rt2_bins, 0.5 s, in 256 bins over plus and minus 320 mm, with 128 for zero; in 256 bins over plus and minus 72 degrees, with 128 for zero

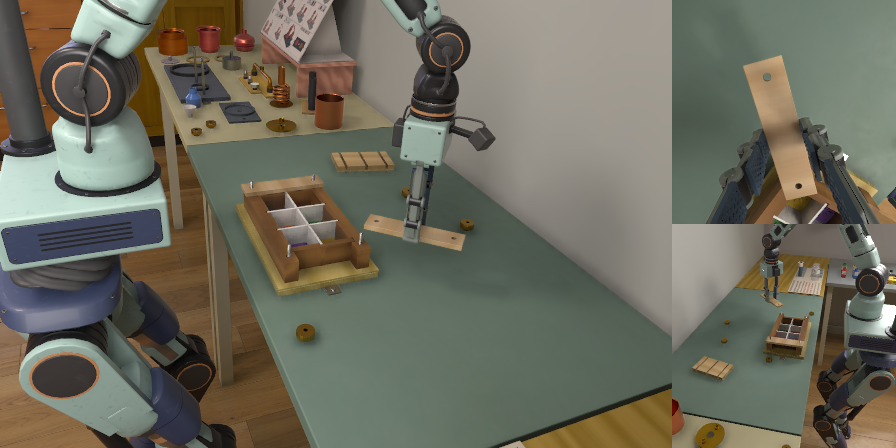R 473 -172 120, 1 -1 -100, -67 -74 0, 37. Base. Camera 39 -813 564, 36 78 -51, 92 -38 6

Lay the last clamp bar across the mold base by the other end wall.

0 83 149 127 129 128 192 255 128 128 128
